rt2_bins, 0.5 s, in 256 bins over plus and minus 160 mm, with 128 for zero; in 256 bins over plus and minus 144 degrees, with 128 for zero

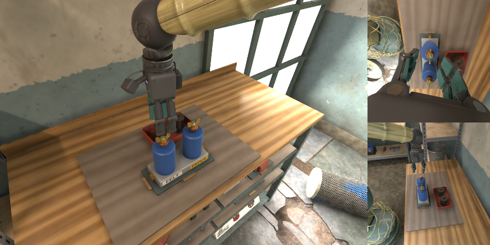R 640 180 254, -1 0 -100, 100 0 -1, 55. Camera 246 272 593, 71 -27 -65, -35 -94 1

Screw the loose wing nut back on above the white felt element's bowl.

0 89 118 184 128 128 128 0
